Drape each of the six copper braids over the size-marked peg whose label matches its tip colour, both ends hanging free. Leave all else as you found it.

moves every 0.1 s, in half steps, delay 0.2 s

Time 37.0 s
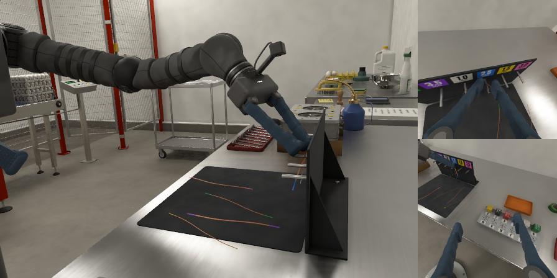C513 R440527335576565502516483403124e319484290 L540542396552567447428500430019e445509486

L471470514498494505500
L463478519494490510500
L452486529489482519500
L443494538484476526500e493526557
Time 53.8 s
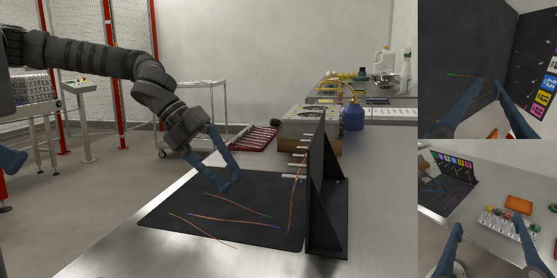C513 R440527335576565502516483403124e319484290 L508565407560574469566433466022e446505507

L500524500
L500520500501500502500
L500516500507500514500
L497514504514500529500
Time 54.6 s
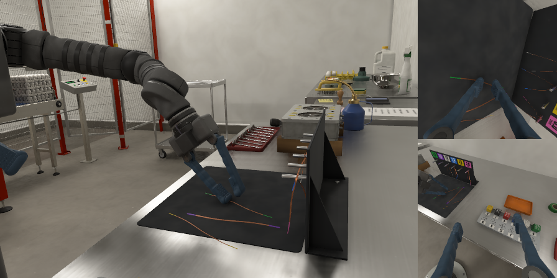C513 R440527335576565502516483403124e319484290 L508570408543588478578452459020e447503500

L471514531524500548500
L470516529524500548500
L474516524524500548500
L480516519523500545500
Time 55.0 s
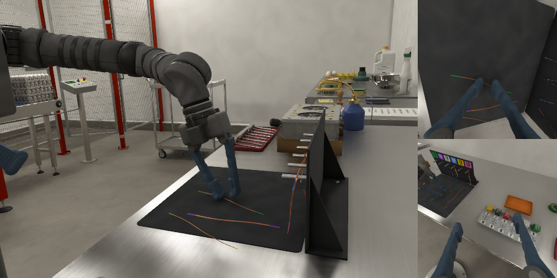C513 R440527335576565502516483403124e319484290 L504571412521597489586477455020e448497490

L488514511516500532500
L493514504509500518487
hold
hold
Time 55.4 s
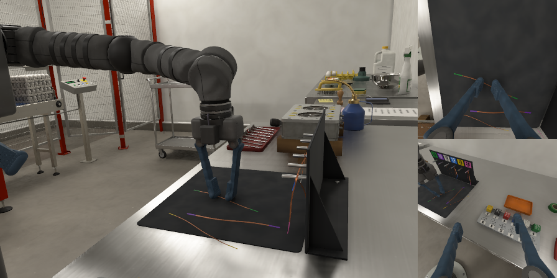C513 R440527335576565502516483403124e319484290 L503572414501600499588499453020e445495474

L495514503
hold
L499510503500500500497
hold
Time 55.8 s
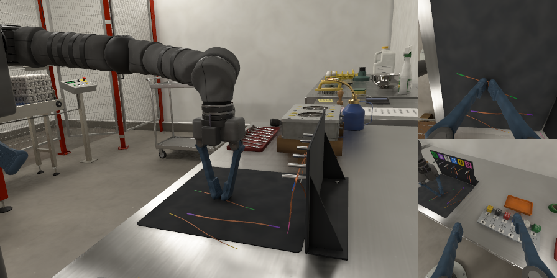C513 R440527335576565502516483403124e319484290 L502573414500600500589500454005e445495473

L501508502500500500507
hold
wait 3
L501506502
hold
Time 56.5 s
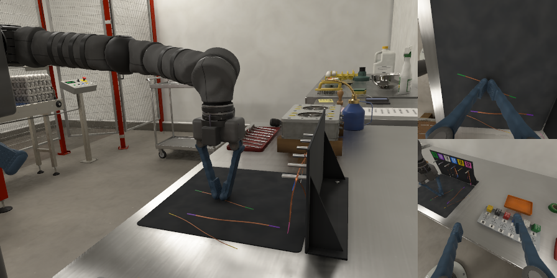C513 R440527335576565502516483403124e319484290 L502573414500600499589500454000e445495473

hold
L498508501502500499495
hold
hold
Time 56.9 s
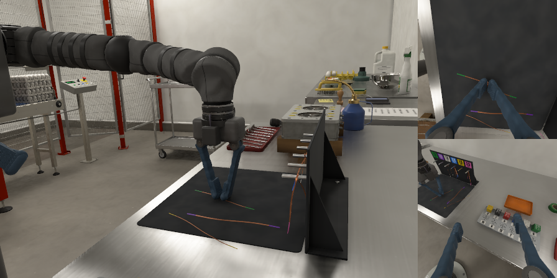C513 R440527335576565502516483403124e319484290 L502573414500600499589500454003e445495473

hold
hold
hold
hold
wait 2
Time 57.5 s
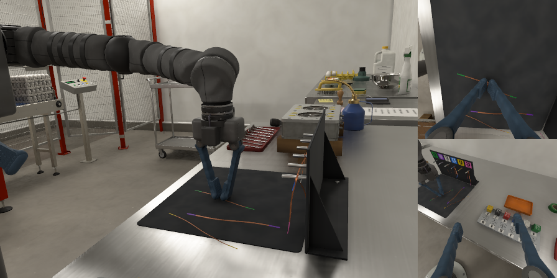C513 R440527335576565502516483403124e319484290 L502573414501600500589499454001e445495473

hold
L501496502
L501482502
L501466502502504499500
L504452503504508494500
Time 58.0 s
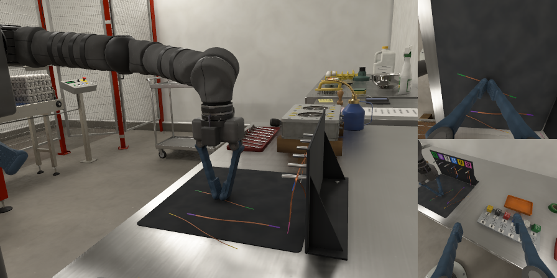C513 R440527335576565502516483403124e319484290 L502572414500600500589500454000e445495474

L508440507509518487500
L513434513512526480500
L520430517515532477500
L524430521517534476500
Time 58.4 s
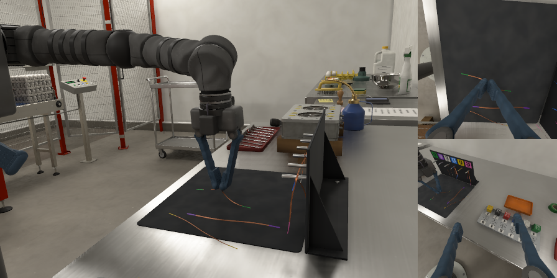C513 R440527335576565502516483403124e319484290 L503564415505600503585497448000e446489477

L531434525517536476500
L535436529517536476500
L542442535517534476500
L546446537517534476500
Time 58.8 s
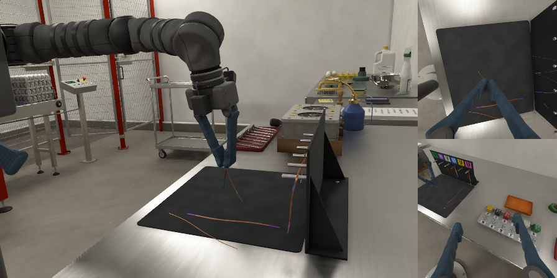C513 R440527335576565502516483403124e319484290 L507553418521597509572491431000e447480482

L548450538516534474500
L551454539516536474500
L557458541516536474500
L557464541516534474500
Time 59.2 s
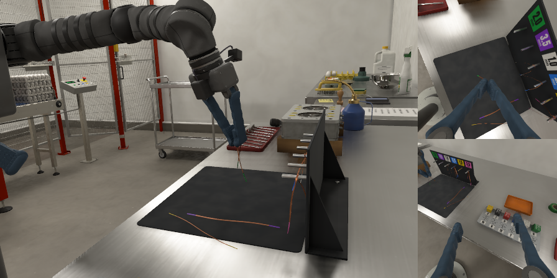C513 R440527335576565502516483403124e319484290 L515544424537592512555488417000e448473488

L559468542516534474500
L563470540518534473500
L565476539518536473500
L566478534516536474500
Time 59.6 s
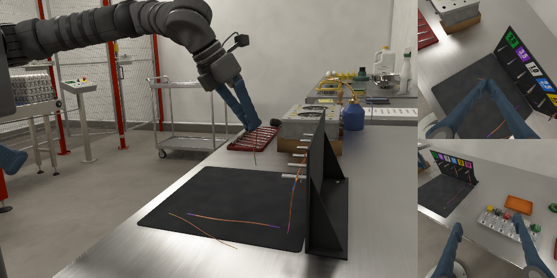C513 R440527335576565502516483403124e319484290 L525537431553584511535489407000e448471496

L570482532516534474500
L571486525516534474500
L566492516513530478500
L558498504510524484500
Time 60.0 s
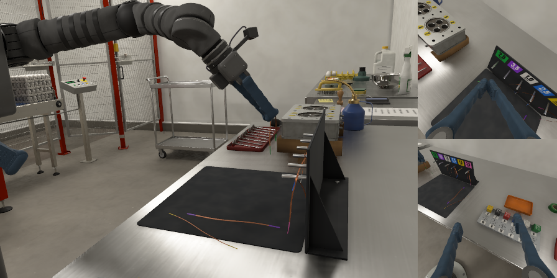C513 R440527335576565502516483403124e319484290 L537534436567574506514495401000e448471502

L556506492506514490500
L558512482
L554520479
L546530481
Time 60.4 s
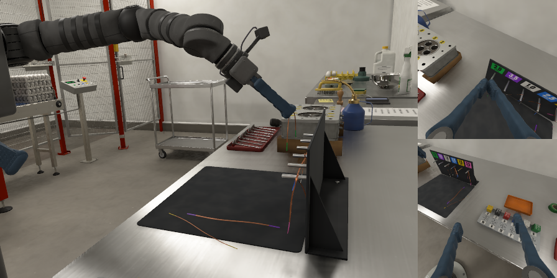C513 R440527335576565502516483403124e319484290 L547534437574568501501500400000e449475500

L536534486
L522536491499500498500
L512530494
L505522497
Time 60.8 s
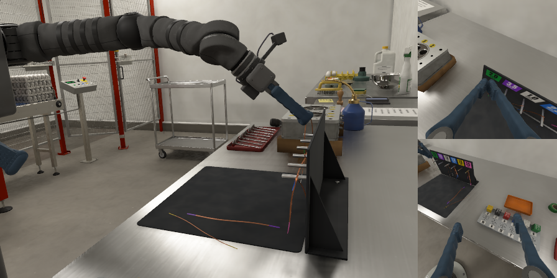C513 R440527335576565502516483403124e319484290 L555538434574568501501500400000e449482491

L502514499
hold
hold
L500500500
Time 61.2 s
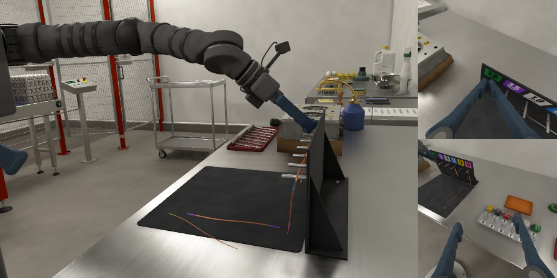C513 R440527335576565502516483403124e319484290 L556542433574567501501500400000e449484490

hold
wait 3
L504498498500500491500
L506498499501500479500
L508498498500500473500e500498513
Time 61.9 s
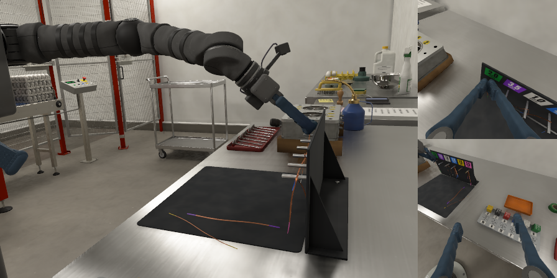C513 R440527335576565502516483403124e319484290 L556542433576565501501500400000e449484491

L508498498500500473500e499492507
L505496497501500479500e501490502
hold
hold
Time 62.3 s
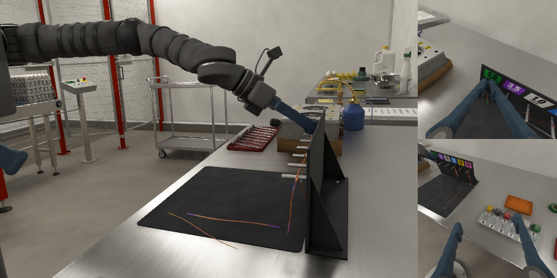C513 R440527335576565502516483403124e319484290 L557542433584555501501500400000e449483492

hold
hold
hold
hold
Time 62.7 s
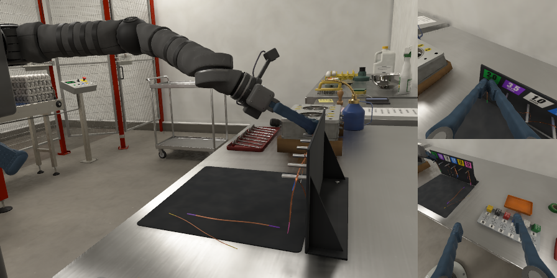C513 R440527335576565502516483403124e319484290 L557542433585553501501500400000e449483492

L500500500500500500517
hold
hold
hold
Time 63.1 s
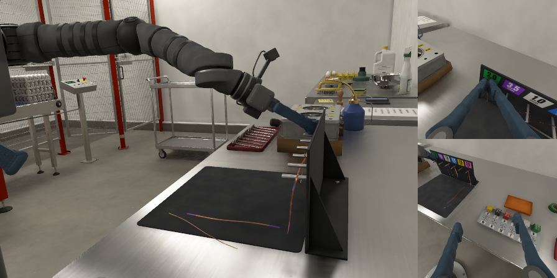C513 R440527335576565502516483403124e319484290 L557542433585553501501500400000e449483492

hold
hold
hold
hold
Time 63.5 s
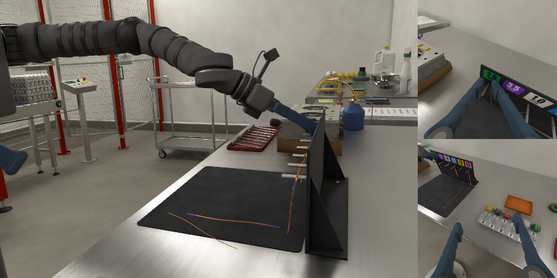C513 R440527335576565502516483403124e319484290 L557542433585553501501500400017e449483492

hold
hold
hold
hold
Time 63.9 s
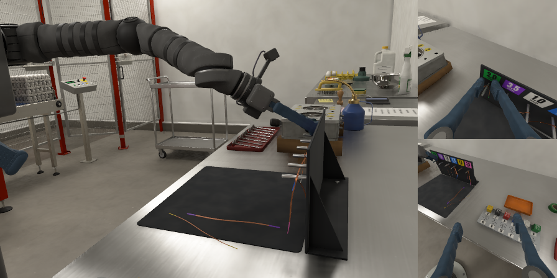C513 R440527335576565502516483403124e319484290 L557542433585553501501500400017e449483492

hold
hold
hold
hold
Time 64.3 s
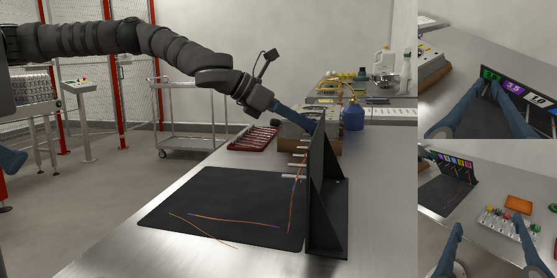C513 R440527335576565502516483403124e319484290 L557542433585553501501500400017e449483492

hold
L491488505500500500505
L481474507498500501500
L465470506493498504500
